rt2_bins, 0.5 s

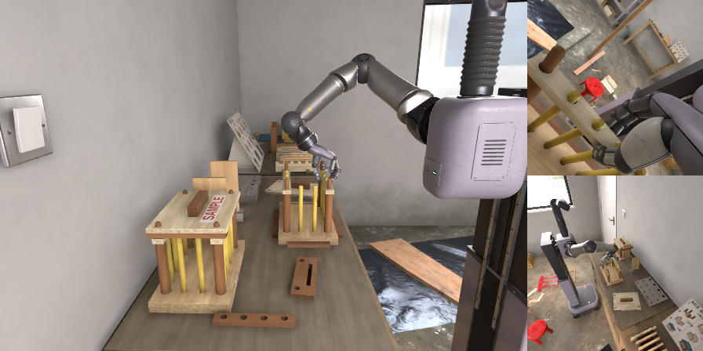R 326 -263 174, -3 1 -100, -100 0 3, 24, tips 12 21 105, 19 57 105, 5 57 105, -8 36 47. Base. Camera 472 759 483, 4 -96 -28, -100 -4 -2

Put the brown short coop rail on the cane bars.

0 141 162 179 127 129 103 135 128 124 128 129 133 128 128 133 128 128 126 133 128 128 128
